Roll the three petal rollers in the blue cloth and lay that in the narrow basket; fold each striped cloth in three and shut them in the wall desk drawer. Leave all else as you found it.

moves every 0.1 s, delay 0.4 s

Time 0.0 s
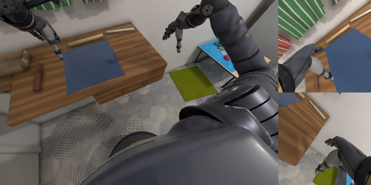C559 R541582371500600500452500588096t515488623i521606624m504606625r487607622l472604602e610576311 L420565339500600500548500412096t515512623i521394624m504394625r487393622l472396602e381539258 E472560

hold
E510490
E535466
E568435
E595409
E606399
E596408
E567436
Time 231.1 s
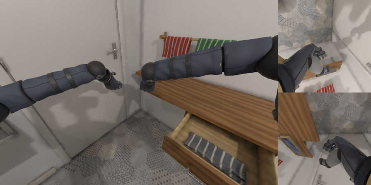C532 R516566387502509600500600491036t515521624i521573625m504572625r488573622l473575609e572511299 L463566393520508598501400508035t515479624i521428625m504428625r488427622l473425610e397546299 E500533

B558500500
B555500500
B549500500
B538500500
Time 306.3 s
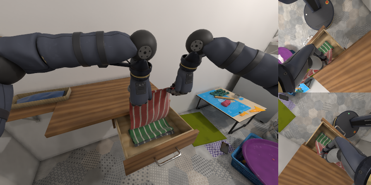C532 R542563355470566569526575439000t513540624i521549625m504549626r487548622l472549609e607535294 L493563335479566572482425563000t514458624i522451625m503454625r488453621l472451610e427515301 E500533

R504510491499500500500 L504510490499500500500
R504510491 L504510490
R504510490499500500500 L504510490
R504510490 L504510491499500500500
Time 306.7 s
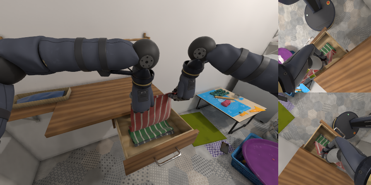C532 R544568351471567569526575439000t513540624i521549625m504549626r487548622l472549609e610537292 L495567331480566572482425564000t514458624i522451625m503454625r488453621l472451610e427515301 E500533

R504510490 L504511491
R504511491 L504511490
R505510491499500500500 L504510490499499499500
R504509491 L504509491
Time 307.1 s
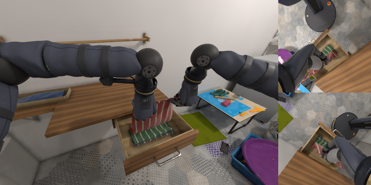C532 R546572347471567568526574438000t513540624i521549625m504549626r487548622l472549609e614540289 L497572327480567571482426565000t514458624i522451625m503454625r488453621l472451610e429516302 E500533

R503508492 L503508492
R502507494499500499500 L502506494
R502505495 L502505496
hold
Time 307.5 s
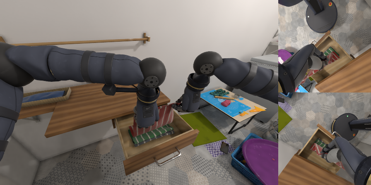C532 R547576343471568568526574438000t513540624i521549625m504549626r487548622l472549609e616541288 L499576324479568570481427565000t514458624i522451625m503454625r488453621l472451610e430517303 E500533

L500501499
hold
hold
hold
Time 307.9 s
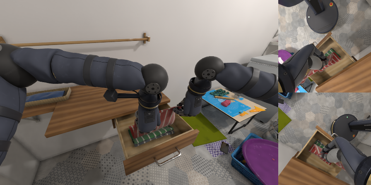C532 R548579341472568567527573437000t513540624i521549625m504549626r487548622l472549609e618543286 L500578321480568570481427565000t514458624i522451625m503454625r488453621l472451610e431518304 E500533

hold
R500503498 L500503498
R500506497 L500506497
R499509501 L499509501e500501501
